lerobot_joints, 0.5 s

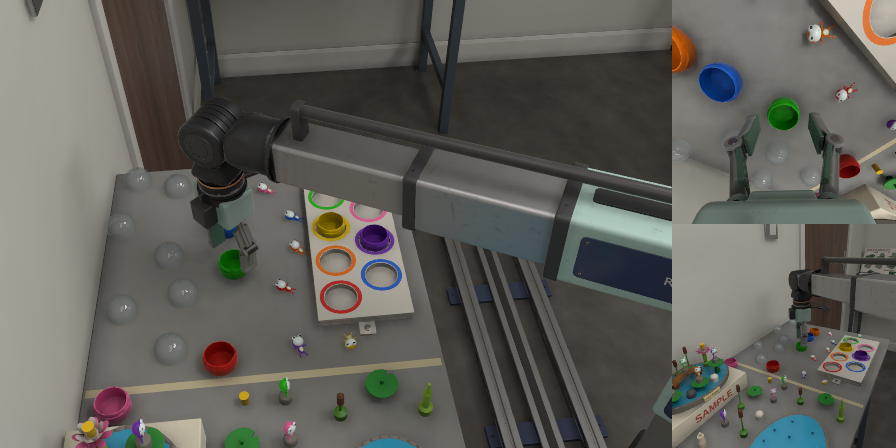R joints 72 87 147 154 0 -87 -71, 287 -721 44, 0 0 -100, 2 100 0, 62. Torso joints 624. Base. Camera 720 -101 861, -51 -48 -72, -68 73 0
{"j1.pos": 71.7, "j2.pos": 86.8, "j3.pos": 146.5, "j4.pos": 154.4, "j5.pos": -0.1, "j6.pos": -86.8, "j7.pos": -70.7, "grip.pos": 65, "t1.pos": 624.5, "forward.pos": 0.0, "left.pos": 0.0, "turn_left.pos": 0.0}

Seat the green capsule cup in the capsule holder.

{"j1.pos": 71.7, "j2.pos": 85.4, "j3.pos": 147.5, "j4.pos": 155.3, "j5.pos": -0.1, "j6.pos": -85.5, "j7.pos": -70.7, "grip.pos": 65, "t1.pos": 624.5, "forward.pos": 0.2, "left.pos": 0.2, "turn_left.pos": 0.0}
